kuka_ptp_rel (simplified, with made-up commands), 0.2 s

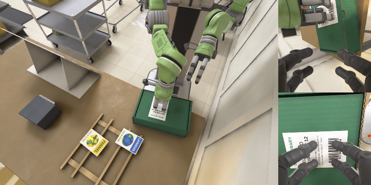R joints -20 10 59 37 47 -131 -112, 561 -24 869, 4 0 -100, -100 0 -4, 23, tips 19 -19 147, 18 20 147, -18 20 147, -18 -20 147. L joints -25 -53 56 116 7 -79 33, 456 85 963, 80 -12 -59, -56 19 -80, 40, tips 18 28 147, 18 -28 147, -18 -28 147, -18 28 147. Torso joints 678. Base. Camera 899 -25 1460, -52 -16 -84, -29 96 0

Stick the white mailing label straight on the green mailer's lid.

R: PTP_REL {A1 0.01, A2 0.00, A3 -0.46, A4 0.13, A5 -0.34, A6 0.53, A7 -0.35}
R: GRIP(23.1)
